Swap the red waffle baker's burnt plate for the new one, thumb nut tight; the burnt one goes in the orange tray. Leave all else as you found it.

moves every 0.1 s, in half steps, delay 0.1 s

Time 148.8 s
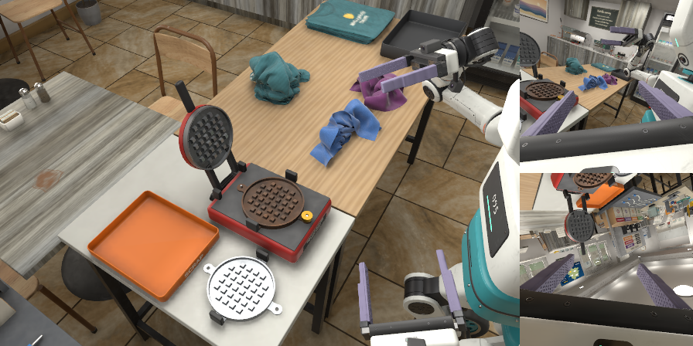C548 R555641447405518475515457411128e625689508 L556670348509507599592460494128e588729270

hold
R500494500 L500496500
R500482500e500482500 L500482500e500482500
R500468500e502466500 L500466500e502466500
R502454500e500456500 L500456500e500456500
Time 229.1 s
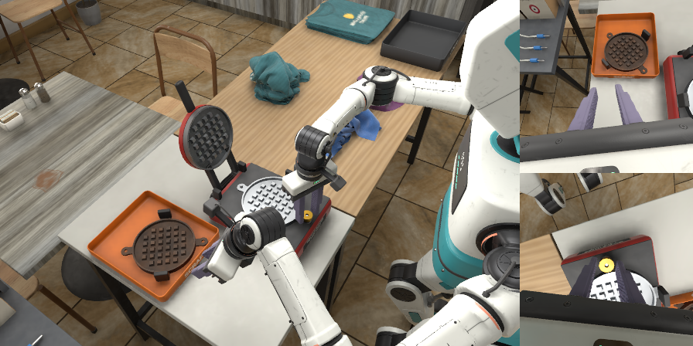C548 R519719410500600500428500431038e566659468 L457697362447582522539500592037e531670290

R500500500500396500500
R500500500500394500500
R500500500500394500500
R500500500502396500500
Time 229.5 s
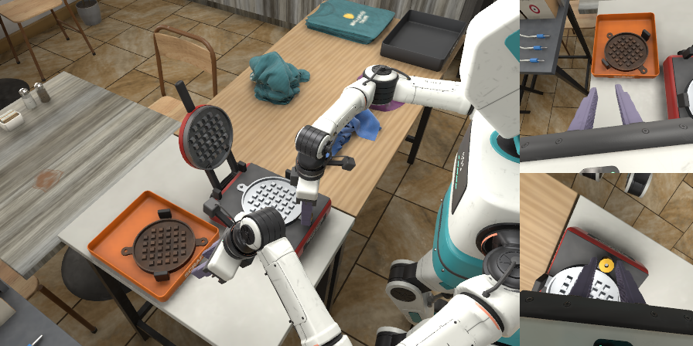C548 R519719410500600500500500400038e566658468 L457697362447582522539500592037e531670290

R500500500502396500500
R500500500500396498500
R500500500500396498500
R500500500500396500500
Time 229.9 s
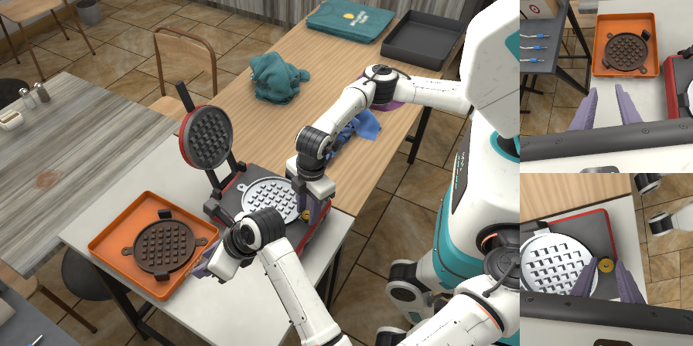C548 R519719410500600500572500431038e566658468 L457697362447582522539500592037e531670290

R500500500500396500500
R500500500500396498500
R500500500500396498500
R500500500500394500500
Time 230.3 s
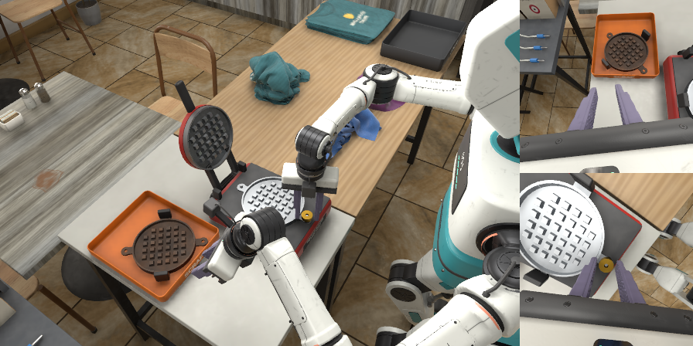C548 R519719410500600500600500505038e566658468 L457697362447582522539500592037e531670290

R500500500500394500500
R500498500500396500500
R500498500500396500500
R500500500500396500500
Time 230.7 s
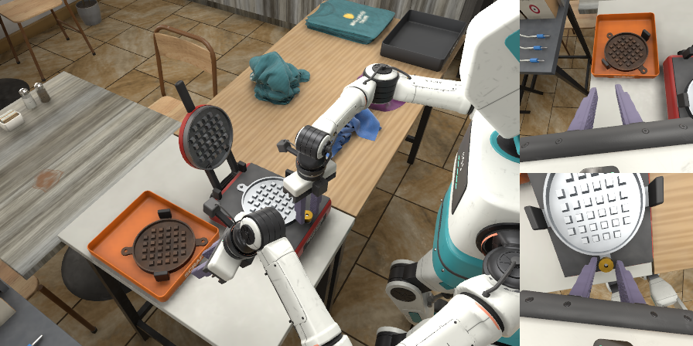C548 R519719410500600500565500576038e566657468 L457697362447582522539500592037e531670290

R500500500502396498500
R500500500502396498500
R500500500500396500500
R500500500500402500462
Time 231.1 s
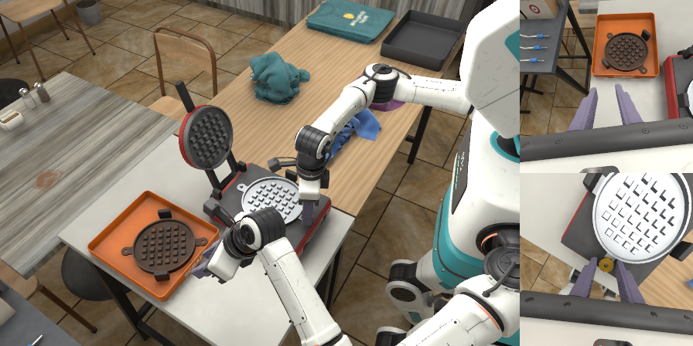C548 R519719410500600500491500600038e566657468 L457697362447582522539500592037e531670290

R500500500500436500500
R500500500500474500500
R500500500500492500500
R500500500500506500500
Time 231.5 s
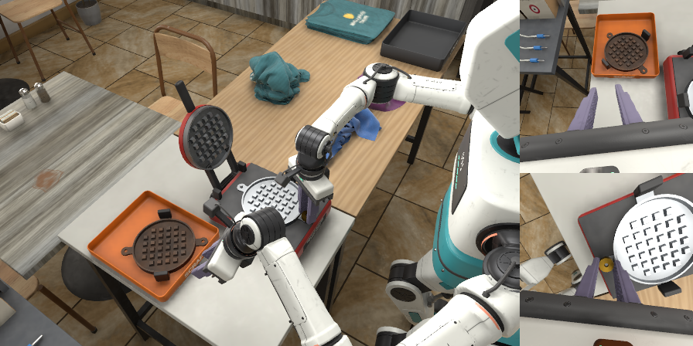C548 R519719410500600500452500588028e566657468 L457697362447582522539500592037e531670290

R500500500500546500500
R500500500500584500500
R500500500500600500500e500510500
R500500500500604500500
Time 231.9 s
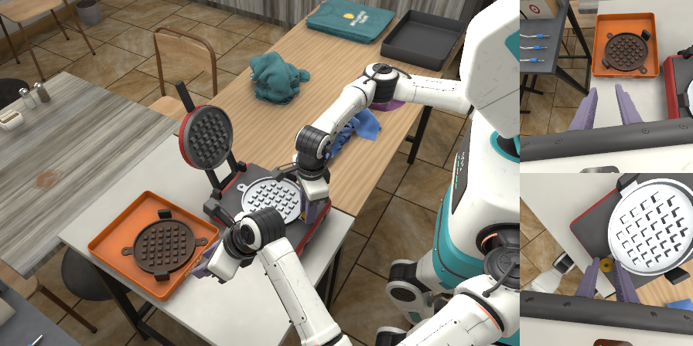C548 R519719410500600500494500600028e566658468 L457697362447582522539500592037e531670290

R500500500500604502500
R500500500500604502500
R500500500500604500500
R500500502500604500500
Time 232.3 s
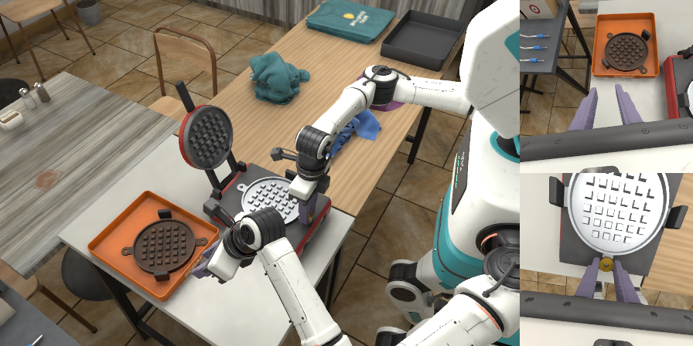C548 R519719410500600500568500574028e566658468 L457697362447582522539500592037e531670290

R500500502500604500500
R500500502500604502500
R500500502500604502500
R500500502500604502500
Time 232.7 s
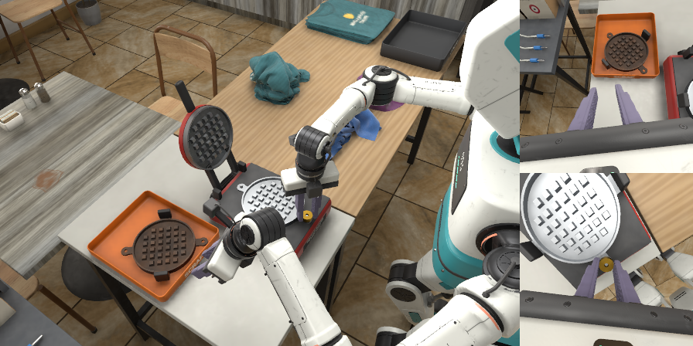C548 R519719409500600500600500503028e566659467 L457697362447582522539500592037e531670290

R500500502500604502500
R500500502500604502500
R500500502500604502500
R500500502500604502500
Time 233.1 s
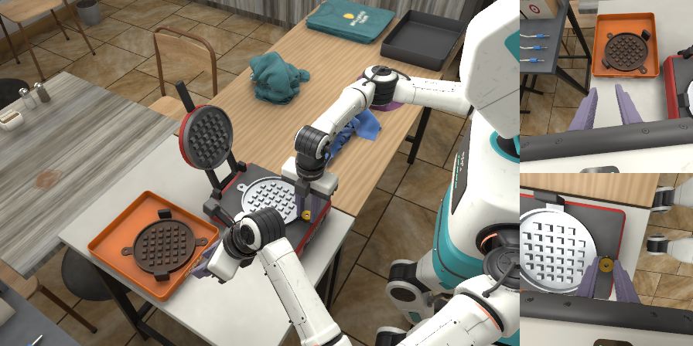C548 R519719410500600500571499430028e566659468 L457697362447582522539500592037e531670290

R500500502502604502500
R500500502502604500500
R500500502500604500500
R502500502500604500500
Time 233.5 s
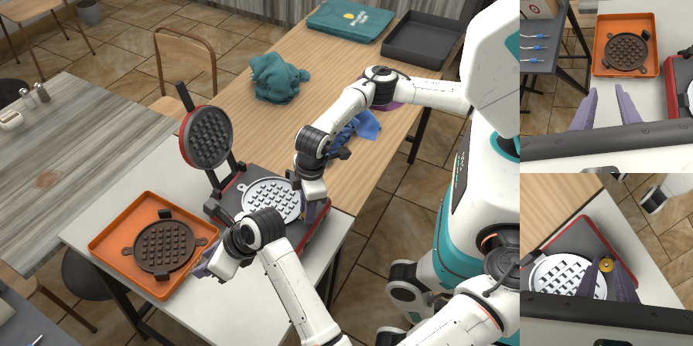C548 R519719410500600500499500400028e566659468 L457697362447582522539500592037e531670290

R502500500502604500500
R502500500500602500500
R500500500500602500500
R500500500500604500500
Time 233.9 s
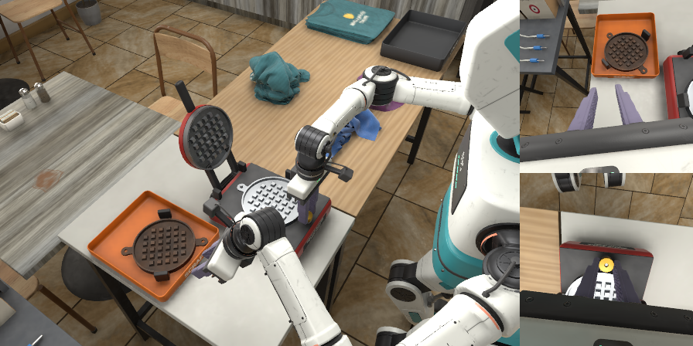C548 R519719410500600500428500431028e566659468 L457697362447582522539500592037e531670290

R500500500500604500500
R500500500500598500510
R500500500500562500500
R500500500500522500500
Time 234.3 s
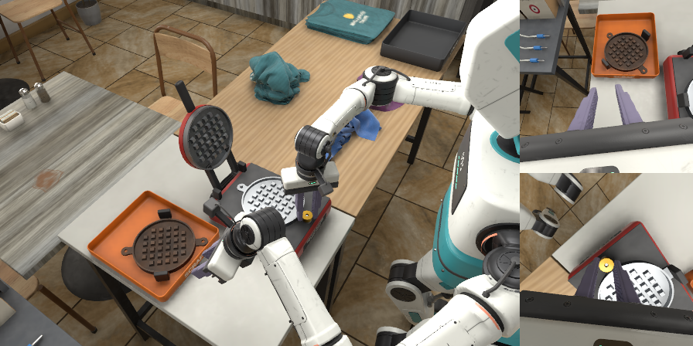C548 R519719410500600500400500498028e566659468 L457697362447582522539500592037e531670290

R500500500500504500500
hold
hold
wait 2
R500500500500456500500
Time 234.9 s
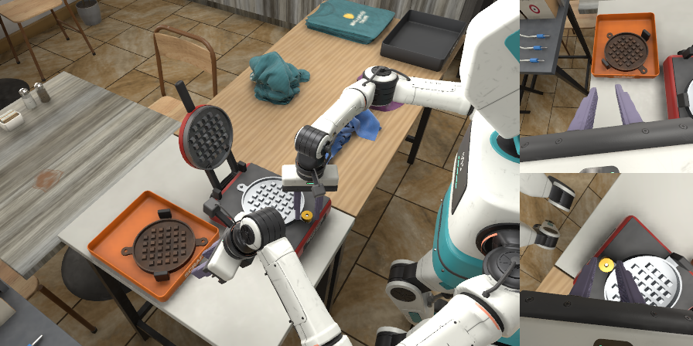C548 R519720410500600500400500502038e566659468 L457697362447582522539500592037e531670290

R500500500500412500500
R500500500500398500500
R500500500500396500500
R500500500500396500500
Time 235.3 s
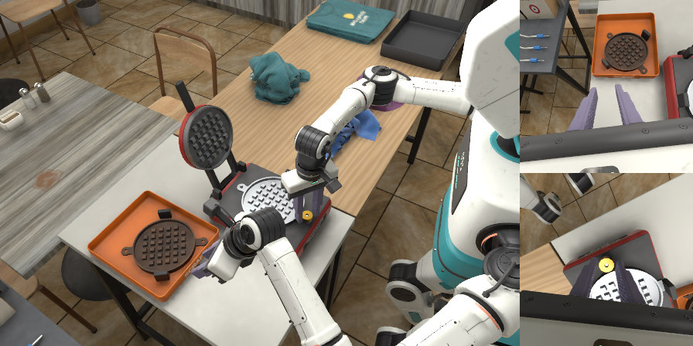C548 R519719410500600500418500443038e566659468 L457697362447582522539500592037e531670290

R500500500500396500500
R500500500500396500500
R500500500500396500500
R500500500500396500500
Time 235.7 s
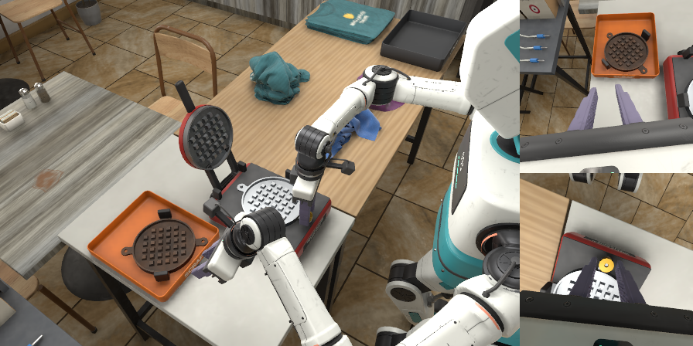C548 R519719410500600500485500401038e566658468 L457697362447582522539500592037e531670290

R500500500500396500500
R500500500500396500500
R500500500500396500500
R500500500500396500500
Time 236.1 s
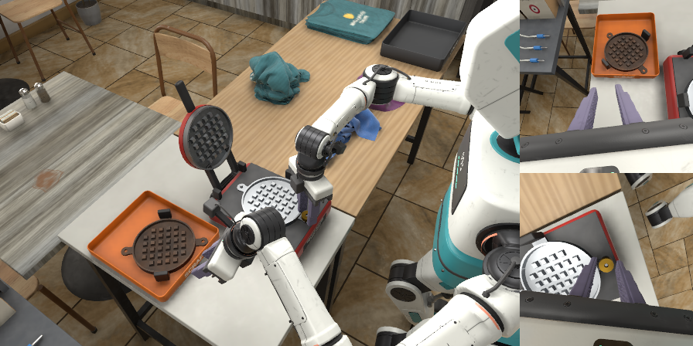C548 R519719410500600500561500421038e566658468 L457697362447582522539500592037e531670290

R500500500500396500500
R500498500502396500500
R500498500502396498500
R500500500500396498500
